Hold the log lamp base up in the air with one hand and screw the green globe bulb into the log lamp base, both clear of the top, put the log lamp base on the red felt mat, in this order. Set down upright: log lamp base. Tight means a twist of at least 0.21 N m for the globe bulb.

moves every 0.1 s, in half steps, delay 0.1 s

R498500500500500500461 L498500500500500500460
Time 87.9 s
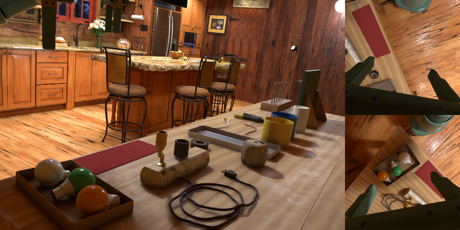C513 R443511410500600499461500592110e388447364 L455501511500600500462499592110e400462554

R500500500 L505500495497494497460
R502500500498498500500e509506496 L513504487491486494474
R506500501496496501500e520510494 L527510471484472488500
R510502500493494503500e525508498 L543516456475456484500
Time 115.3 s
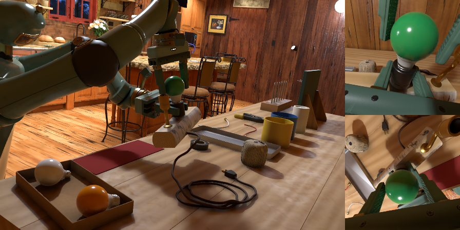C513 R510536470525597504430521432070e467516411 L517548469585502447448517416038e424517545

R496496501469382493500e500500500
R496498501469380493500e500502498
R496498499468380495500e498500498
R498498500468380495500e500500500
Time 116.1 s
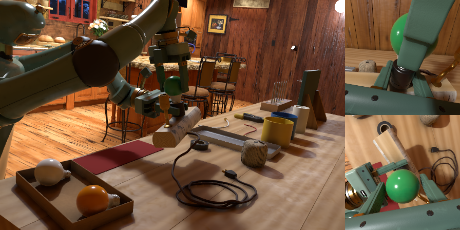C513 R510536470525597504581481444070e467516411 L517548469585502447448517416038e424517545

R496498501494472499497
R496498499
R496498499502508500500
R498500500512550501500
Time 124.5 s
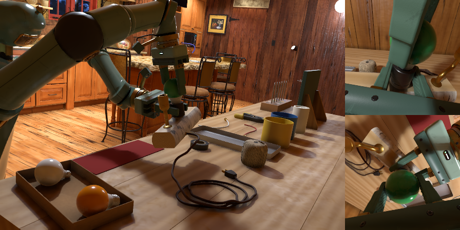C513 R510538470526596503462508592059e458504410 L517548469585501447448517416038e423517545

R496498501533618508500e500502500
R496498501534618506500e500500498
R496498501532620505500e494494499
R496498501532616505500
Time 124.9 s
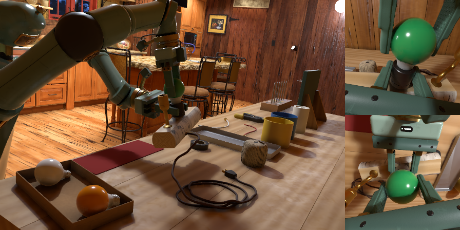C513 R511538470525597503536488593059e458504410 L517549469585501447448517416038e424517545

R496498501526590504500
R498496502516562502506e489488502
R498496500508532502500
R498498500504514501500
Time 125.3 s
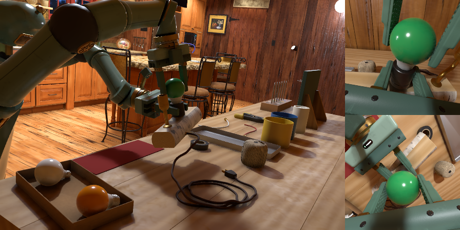C513 R510538470525597503584476549060e456500411 L517548469584502446447517417038e424518546

hold
hold
L498496502498496500500
hold
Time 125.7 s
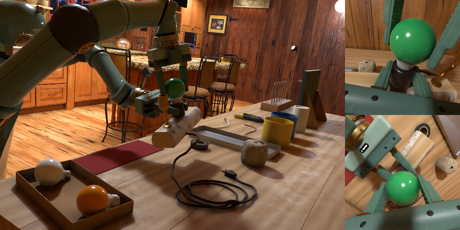C513 R510538471525597504586476544059e456500411 L517548469584502447447517417038e424518545

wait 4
R497496497
hold
hold
hold
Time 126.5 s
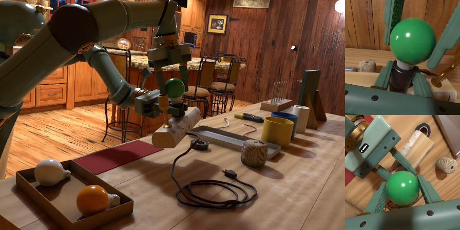C513 R510538470525597504586476544059e456500410 L517548469585502447448517416038e423517545

R498496500500502500505
hold
R496496499
R496496499502508498500
R496496499504516499500
R498496500506522501500
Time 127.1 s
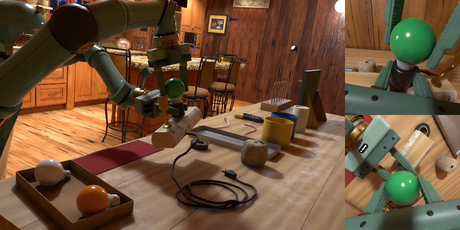C513 R510538470525597504587475542059e456500410 L516548469585502447447517417038e424517545

R496496501506522501500
R496496499
hold
hold
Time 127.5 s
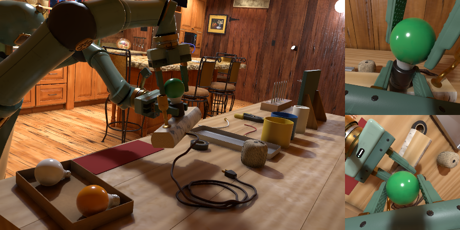C513 R510538470525597504591475532059e455499411 L516548469584502447447517417038e424518545

hold
R498496500500504500519
hold
hold
hold
